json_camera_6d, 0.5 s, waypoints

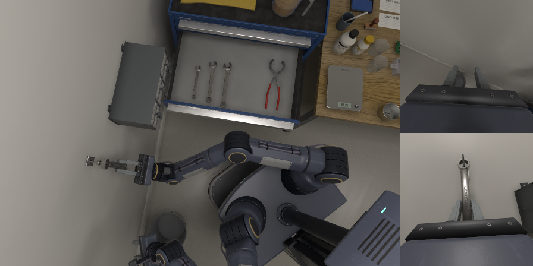R -284 118 1003, -79 -21 -58, 15 -98 15, 23. L -228 423 1019, -63 23 74, -19 -97 15, 40. Camera 1352, -1 -15 -99
{"right": {"position": [-0.284, 0.118, 1.003], "rotation": [0.600, -0.032, -0.800, 0.152, -0.976, 0.154], "gripper": 0.023}, "left": {"position": [-0.228, 0.423, 1.019], "rotation": [-0.757, 0.048, -0.652, -0.189, -0.971, 0.147], "gripper": 0.040}}

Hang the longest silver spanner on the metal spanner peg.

{"right": {"position": [-0.284, 0.118, 1.003], "rotation": [0.600, -0.032, -0.799, 0.153, -0.976, 0.155], "gripper": 0.053}, "left": {"position": [-0.228, 0.423, 1.019], "rotation": [-0.757, 0.048, -0.652, -0.189, -0.971, 0.148], "gripper": 0.040}}
